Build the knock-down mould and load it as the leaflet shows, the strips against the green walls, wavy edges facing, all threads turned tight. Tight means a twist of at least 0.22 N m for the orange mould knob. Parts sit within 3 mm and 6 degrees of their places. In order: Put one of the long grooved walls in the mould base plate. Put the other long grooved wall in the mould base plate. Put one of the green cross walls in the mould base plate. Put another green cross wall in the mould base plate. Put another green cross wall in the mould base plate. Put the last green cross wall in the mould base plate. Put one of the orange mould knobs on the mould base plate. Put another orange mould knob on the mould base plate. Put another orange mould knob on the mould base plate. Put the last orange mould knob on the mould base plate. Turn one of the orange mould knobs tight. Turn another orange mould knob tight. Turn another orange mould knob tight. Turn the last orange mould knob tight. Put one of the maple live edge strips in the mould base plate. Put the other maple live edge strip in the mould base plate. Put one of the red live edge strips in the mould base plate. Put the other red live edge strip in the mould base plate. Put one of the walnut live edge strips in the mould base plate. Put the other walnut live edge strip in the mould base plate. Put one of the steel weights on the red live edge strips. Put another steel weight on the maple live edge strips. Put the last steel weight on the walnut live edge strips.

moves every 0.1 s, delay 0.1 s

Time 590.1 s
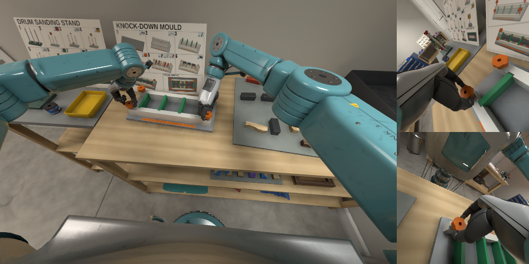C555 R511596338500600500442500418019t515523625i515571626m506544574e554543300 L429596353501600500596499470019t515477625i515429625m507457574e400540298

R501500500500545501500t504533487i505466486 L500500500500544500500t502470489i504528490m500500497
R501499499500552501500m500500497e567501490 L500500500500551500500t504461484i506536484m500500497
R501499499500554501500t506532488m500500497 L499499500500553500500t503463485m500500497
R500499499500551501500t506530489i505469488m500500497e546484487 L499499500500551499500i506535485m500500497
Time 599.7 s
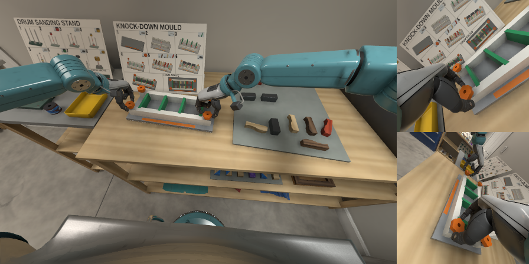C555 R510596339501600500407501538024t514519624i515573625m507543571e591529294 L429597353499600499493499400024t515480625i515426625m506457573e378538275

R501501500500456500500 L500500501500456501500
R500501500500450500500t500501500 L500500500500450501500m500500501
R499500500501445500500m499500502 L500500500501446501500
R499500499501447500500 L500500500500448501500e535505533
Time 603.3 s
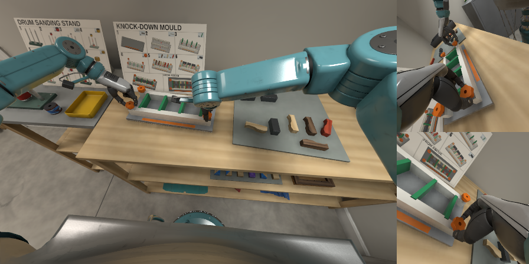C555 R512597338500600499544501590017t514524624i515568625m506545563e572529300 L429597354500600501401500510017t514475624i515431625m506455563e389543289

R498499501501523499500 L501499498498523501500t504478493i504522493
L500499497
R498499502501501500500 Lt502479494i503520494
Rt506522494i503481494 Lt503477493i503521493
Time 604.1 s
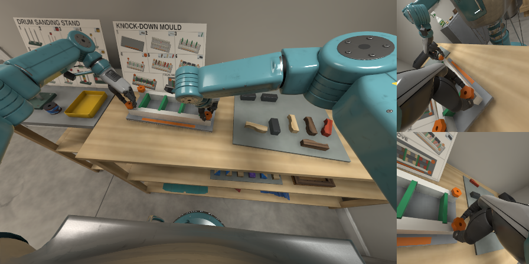C555 R511596338500600500566500575019t512523624i514570625m506545563e562531300 L430596354500600500406500535021t514478624i516431625m506455563e400543297

R499499502501453500500t501499500i500502500 L498500498499453501500t502500500i500498500
R501499500501446499500t501499500i500503500e546490492 L498500498500446500500t501502500i500498500
R501500500500446499500t500499500 L499501499500446500500i500498500
R500500500500450500500t500500499e539495489 L499500500500450500500
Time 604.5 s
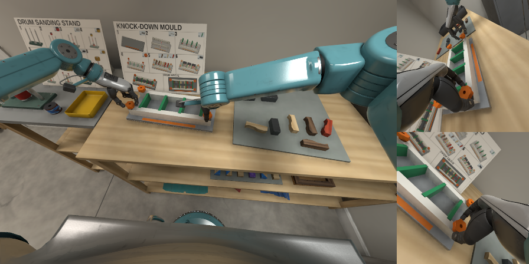C555 R511596339500600501504499600023t514520624i514572625m506545563e576527299 L429597353498600499405498470023t515479624i516427625m506455563e385542285

R500500500500454500500 L499500499500455500500
R500499500500458500500e523495491 L500500499501460500500
R501500501500462500500t499501500e514490493 L500501499501463500500
R500500501500465501500 L500500500501465500500i500501500
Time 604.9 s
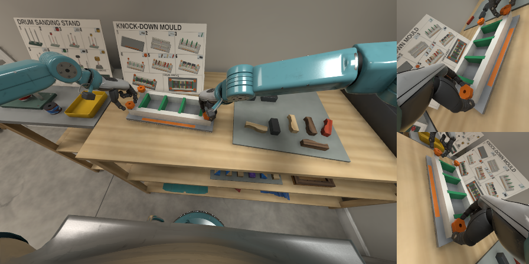C555 R510597339501600501443500582024t514519624i514573625m506545563e589526295 L429596353498600499441498419025t515480624i515426625m506455563e377539275

R500499502500467501500 L499500500500466500500
R500499502501468500500 L499500500500468500500i500502500
R499499501501468500500e505531501 L500500500501468500500
R500500500500467500500t500501500e502543502 L500500500501467500500
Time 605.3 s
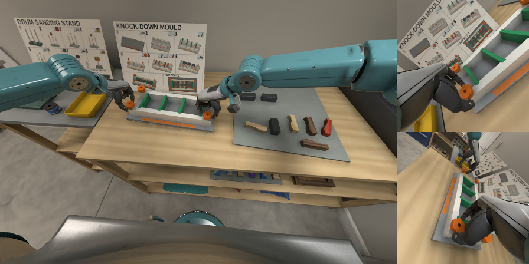C555 R510596339500600501411500546024t513519624i514573625m506545563e591526294 L429597353499600499486499401025t515480624i515426625m506455563e377538275

R501501501500461499500 L501500500500462501500
R500501500500455499500 L500501500500456501500
R499500500500450499500t501500500m500499505 L500500500501451500500i501502499e525501530
R499501499501446499500i500501500m500498507 L500500500501447500500
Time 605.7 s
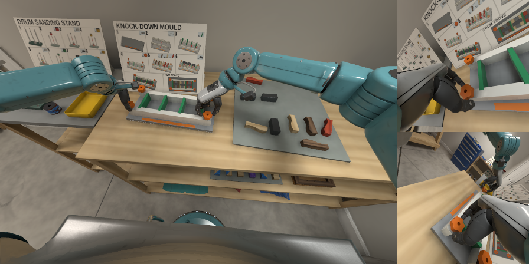C555 R511596339500600501401500489024t513520624i514573625m506545563e587540296 L429597353499600499543499410025t515480624i515427625m506455563e383540282

R499500499501447500500m500498508 L500499500500449501500i500501500
R500500500500453499500t501500500i501501500m500500506 L501501499499455501500t500501500m500501502
R500501500500459498500m500500502 L501500499499460501500i499499501m500501506e530498523
R500500500501472498500m500501502 L501500499500472501500
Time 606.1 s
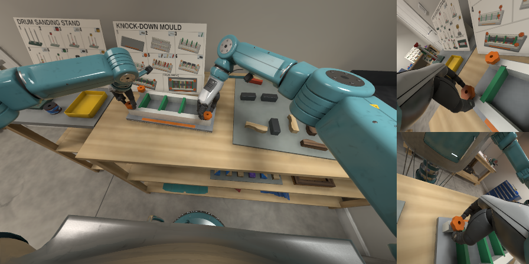C555 R510596339499600500433499426023t514520624i515574625m506543572e564544300 L429596353500600499591500459024t515480624i516428625m506456564e395542294

R500499500501487498500m500501502 L500499500500488501500t500499500i500499500m500500506
Lt500499500i500499500m500500506
Rm500500501 L500500500500500500500
Lm500500503
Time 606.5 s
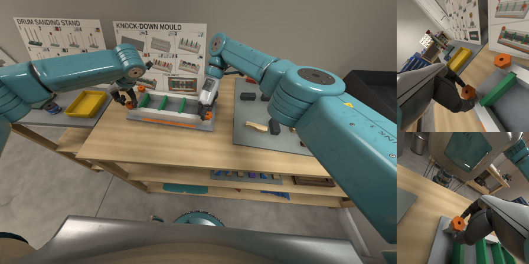C555 R510596339499600501448500415024t515520624i515574625m506544574e551542300 L429596353499600499597501476024t515480624i515426626m506456572e401541298

Lt500499500i500502500
R501501499t501504500i500496500 L501501501500500499500t500495500i500506500m500500501
R501501498500501500500 L501501502
R502501499t500504500i499496500 L501501502500501499500t500495500i500505500
R501501500499502500500t500503500i500501500 L500501501501502499500t501490498i501510497m500500499
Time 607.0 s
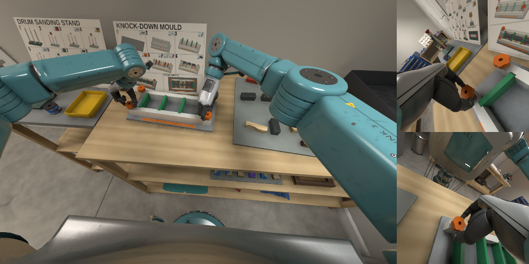C555 R511596339500600501447501415020t515522624i515572625m506543574e552542300 L429596353500600499597500476020t515478625i515430626m506456574e401541298

R500501501500514500500t500503500e523499501 L500501501501513499500t502477493i503524492m500500497e490495494
R500501500500530500500t500501500i500497499 L500501501500529500500t504468488i505532487
R501500499500542500500t501516496i502481495m500500498 L500500501500541500500t504469489i505529489m500500497
R500500500500550501500t503530489i504467488m500500497e566501492 L500500501500550500500i506530488m500500497
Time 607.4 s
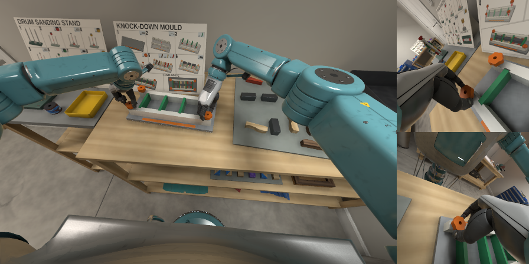C555 R511597339501600501430501428018t515524624i515572625m506543574e563543300 L429597354500600500590500457017t515476624i515432625m506456572e397540296

R500499500500554502500t505538484i506462484m500500497 L501500501501553499500t504471490i504530489m500500497
R500499500500552502500m500500497e550487487 L501500501500551500500t505472491i504528490m500500497e470495468
R500499500500548502500i507465485m500500497e535475489 L501500500500547499500t504475492i505525491m500500497
R500499499500543502500t506535486i506467486m500500497 L501500500500542499500t505477493i500523492m500500497
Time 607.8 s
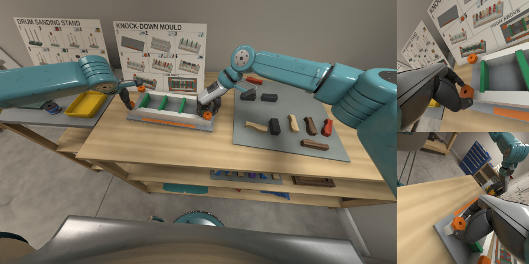C555 R511597339502600501400502494015t513525624i515568625m506543570e587541296 L429597354500600499538500408016t514475624i519432625m506456568e383538283

R500499499500538502500t506531489i505472489m500500497 L502500500501537499500m500500497
R499499499499534501500t505525491i504477492m500500497 L502500500500534499500t506478494i500522493m500500497e492495488
R499499497499534501500t505520494i499481494m500500497e499484499 L501500499500534499500t505479494i502521494m500499498
R498499496500536500500t510520494i495480493m500500497 L501500499500536500500t505481495i503519495
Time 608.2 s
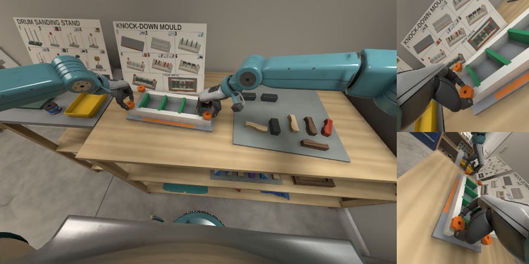C555 R511597339501600500413501549014t510526623i523567625m506543567e592529293 L429597354500600500483500401017t514475624i515432625m506456564e377536275

R499499499500538500500i500481494m500501498 L501501499500538500500t504483495i503518495m500499499
R499499500501540501500t508519495i503483495m500501498 L501501500500539500500t503484496i503517495
R498499499501541501500 L501500500500539500500
R497499499501541500500t505521494i503482495m500501499 L502500499499540499500t502481495i503519494e512514516
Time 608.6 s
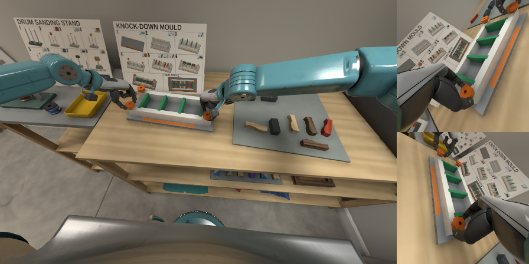C555 R512597339500600500452500588016t514525624i515568625m506544563e590528294 L429597354500600500435500424018t516476624i515431625m506455563e377537275

R497499500500545500500t505523493i503480494 L502500498499545499500t502479494i503521494
R497499500500551500500t505525492i503479493e456506512 L501500498499551500500t502477493i503522493
R498499501500556500500i504478493 L501500499500555500500
R498499501501557499500e448510507 L501501498500557500500i504522493
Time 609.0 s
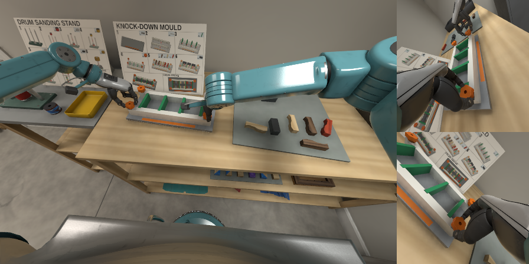C555 R512597338499600500516500599017t514525624i515568625m506545562e578530299 L429597354500600500402500479018t516476624i515432625m506455562e385542285

R498499501501543499500t507524493 L501500498499543500500
R498499501501521499500 L501500498498521501500
Lt502478494i503521493
R498499502i502479494 L500500498499501501500
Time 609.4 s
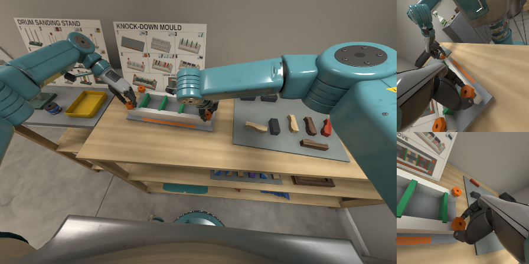C555 R512597338500600500568500573017t512525624i516568625m506545562e563534301 L430597354501600501407501536018t516476624i515432625m506455562e400543297

R498499502500500500500t508523493i502480494 Lt502479494i503519494
R497499503500498500500t504511498i501490498 L499500498499498501500t501490498i502509498
R497498504499495500500t499500500i501500500 L499499497499495501500t501500500i501500500
R497498504500482500500t500499500i502501500 L499500497499483502500t500501500i500499500
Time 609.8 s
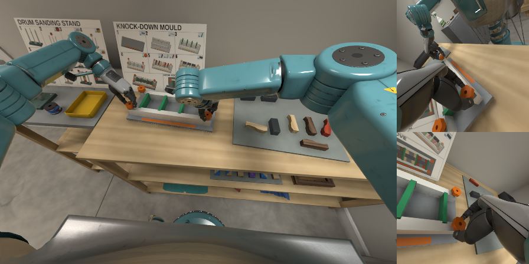C555 R511597338500600500568500573017t513524624i515568625m506545562e563534301 L430597354501600501407501536019t515477624i515432625m506455562e400543297

R497498503500465501500t501499500i502501500e528490498 L498500498499466502500t501501500i500498500
R499499501500452500500t502499500i501502500 L498500498499453501500t501501500i500498500e459496464
R500499500500446500500t501499500i500503500 L498500499500446500500t501503500i500497500
R501500500500447500500i500502500 L499500500500447500500
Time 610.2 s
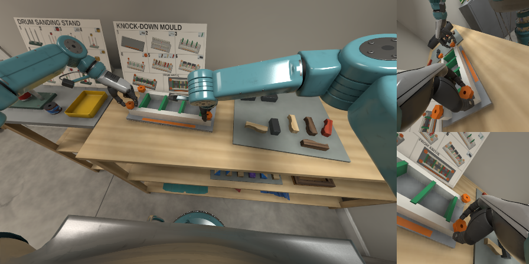C555 R510597339500600500530500595022t513521624i516570625m506545562e573530300 L430597353499600500400499494022t515479624i515429625m506455562e388542288

R501499500500452500500t500499499e537496489 L499500499500453500500t500502500
R501499501500456500500 L499500499501457500500
R501500501500459500500e520492492 L499500499501460499500
R501500501500462501500t499501500 L500500500501463499500
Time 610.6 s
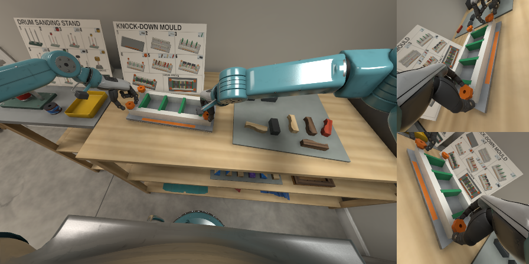C555 R510597339501600500460501592024t513519624i516572625m506545562e588529295 L429597353498600499428498431026t516481624i515427625m506455562e378539276

R500500501500464501500m500500501 L500500500500465500500
R500500501500465500500t500500501i499500500m500499504 L500500500500465500500
R500500502500466500500t501500501 L500500500501465500500
R500500502500466500500t501500500e500527501 L500500501501466500500i500502500
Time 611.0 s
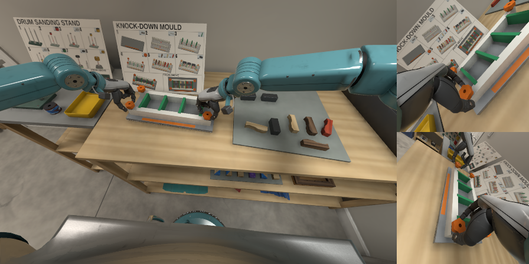C555 R510596339501600500419501558024t512519624i516572625m506545564e592528294 L429597353499600499472499404026t516481624i515426625m506455562e377538274

R500500501500463500500 L500500500500464500500
R500500499500457500500 L500500500500459500500
R499500499500453501500t501501500i500501500m500500503 L500500500500454500500i500501499e522501528
R499501500500448501500m500499505 L500500500500449501500
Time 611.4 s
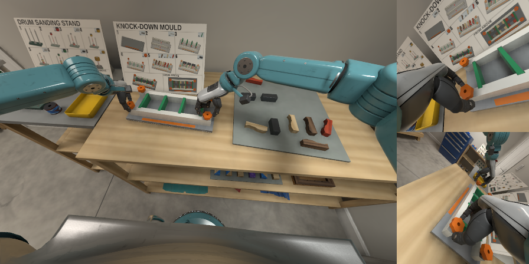C555 R510597339501600500400501507024t513519624i515572625m506544566e588539295 L429597353500600499526499403026t516481624i515427626m506455562e381540280

R500501500501446500500m500500505 L500499500500447501500
R499500499501452499500t501500500i500501500m500500504 L500500499500454501500m500501502
R499500499501461499500m500500503 L500501499500462501500t500499500i500499501m500501506e528503522
R500500500501465499500 L501501499499466501500e526496519
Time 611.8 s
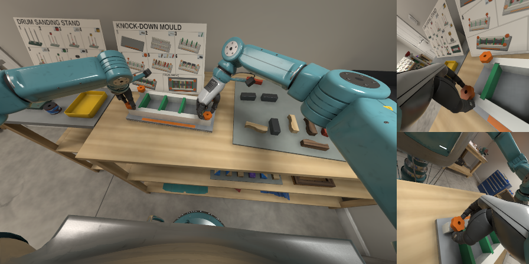C555 R510597339499600500421499439023t514520624i515573625m506544572e568544300 L429596353500600500583500444025t516481624i515428625m506455563e393542293

R501500500501475499500 L501500500499475501500t499499500m500500506
R500500500501488498500m500500501 L501500500500489500500i500499500m500500506
R501500501
L500499500500500500500e500496501
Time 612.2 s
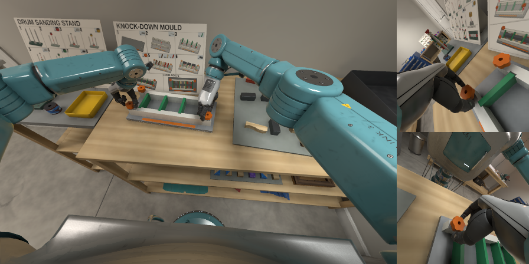C555 R510597339499600500447499415024t515520624i515574625m506543574e550543299 L429597353500600499597500476024t515480624i515427625m506456571e401541298

Lm500500502
hold
Lt500499500i500501500
R500500499t500504500i499495500 Lt500495500i500505500
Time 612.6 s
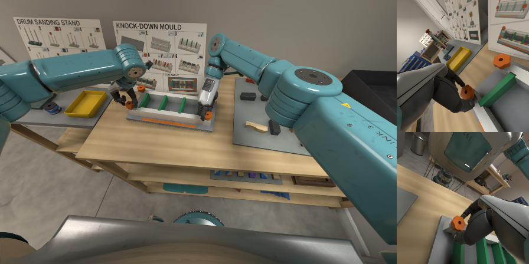C555 R510596339500600500448500415024t515520624i515574625m506543574e550542299 L429596353499600499597500476025t515480624i515426625m506456574e401540298

R501500498500501500500 L501501501500501500500
R502500499t500504500i500495500 L501501501501502500500t500495500i500505500
R502500500499502500500t500504500i501500500 Lt500496499i500504499
R501501500500512499500 L499500500500511499500t502481495i503519495m500500497
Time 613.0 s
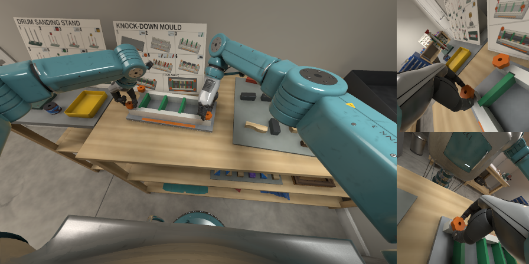C555 R510596338500600500447500415019t515523624i514571626m506543574e552543300 L429597353499600500597501475019t515477625i515429626m506456574e401540298

R500501500500527499500t501506499i501490498m500500499e547500502 L499501501499526499500t503468488i505532487
R501500500500538500500t503521494i503475492m500500497 L500500501500536500500t504465486i506533486m500500497
R501500500500547501500t505534487i505463485 L500500501501544500500t504465486i504533486m500500497
R501499500500554501500t506535486i506464484m500500497e564497488 L500500501500551500500t505466487m500500497e467494469
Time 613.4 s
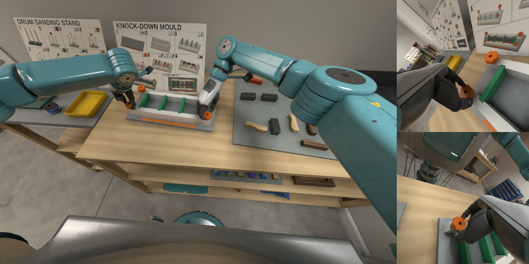C555 R511597339502600500422501437016t514525624i515569625m507543573e567543300 L429597353500600500584500446016t514475624i516432625m506456571e394539294

R501499499500553501500i505465485m500500497 L500500500500550500500t504469489i505529489m500500497
R501499499500548502500t507532488i504467487m500500497e540479488 L500500500500546499500t503473491i504526491m500500497
R500499499500544502500t507527490i504472489m500500497 L500500500500542499500t503478494i504521494m500500497
R500499498500539501500t507524492i503475491m500500497 L501500500500537499500t502482495i503517495m500500497
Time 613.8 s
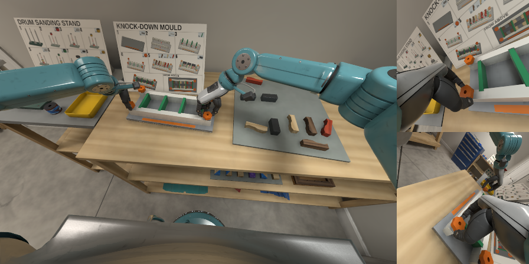C555 R511597339502600500400502506015t513526624i516568625m507544569e589539295 L429597354500600500529500404016t515475624i515432625m507456568e382538281

R499499498500535501500t506519495i501480494m500500497e505469496 L501500500500533500500t502485496i503515496m500500497e490496486
R499499497500533501500t507516496i499482495m500500497e500476498 L501500499500532500500t501486496i502514496
R499499497500535501500t506515497i500485496m500500497e498491500 L501500499500534499500t502483495i503518495m500499498
R498500498500538500500t506514497i501486496m500501498 L501500499500537499500t502478494i503523493
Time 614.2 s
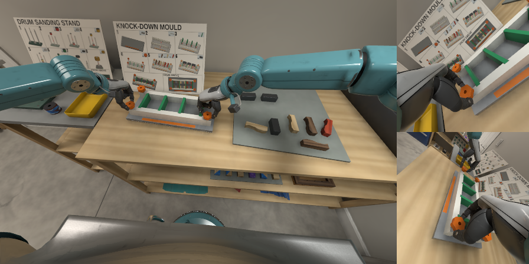C555 R512597339501600500418501557016t514525624i516568625m507544565e592527293 L429597354499600500478499402017t515475624i515431625m507456564e377537275

R498499499500540500500t505513497 L501500500500538500500t503474492i504527491
R498499499500541501500m500501499 L501500500500539500500t504473491i505528490
R497499499501542501500t504516496i502485496 L501500499500539500500
R497499499501543500500t504518495i502483495e469501510 L501500499500541500500t504474492i504525491
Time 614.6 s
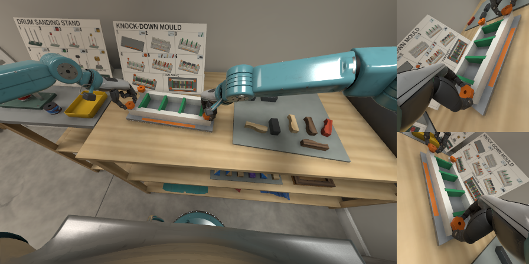C555 R512597339501600499461501592017t515524624i515568625m507545563e588528295 L429597354500600500431500428017t514475624i515431625m507455563e378537276

R497499500501549500500t505520495i503482495 L501500499499547500500t504475492e522513527
R497499500501555500500 L501500499499553500500i502524492
R497499501501558499500t505519495e448510508 L501500499500556500500t504476492i503523492
R497499501501553499500i502483495 L501500498500551500500t504477493i504522493
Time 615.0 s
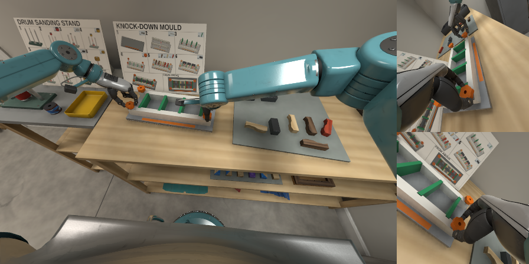C555 R512597338500600499531501595017t514524624i515568625m507545563e574530299 L429597354500600500401500486017t514475624i515432625m507455563e387542287

R497499501501533499500 L501500498499532500500t503478494i503521494
R498499501501513500500 Lt503479494i503520494
Rt507518495i502484495 Li503519494
Lt503479494i503517495
